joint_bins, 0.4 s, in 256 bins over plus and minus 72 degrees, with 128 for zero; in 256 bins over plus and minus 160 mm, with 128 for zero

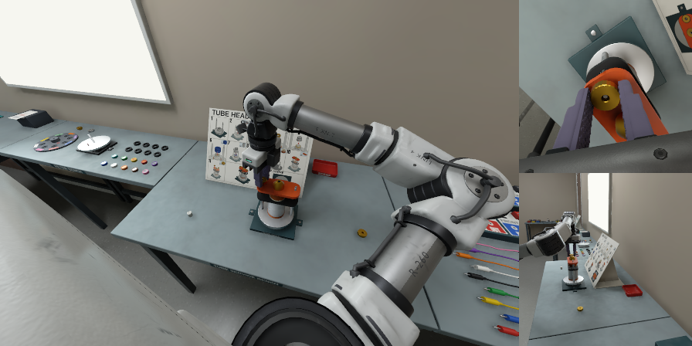R joints 31 105 -69 119 -67 100 10, 567 205 184, 0 -1 -100, 99 -12 0, 27. Torso joints 595. Base. Camera 243 39 543, 65 35 -68, 47 -88 0

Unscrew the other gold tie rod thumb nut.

128 128 128 128 128 127 46 0 128 128 128 128
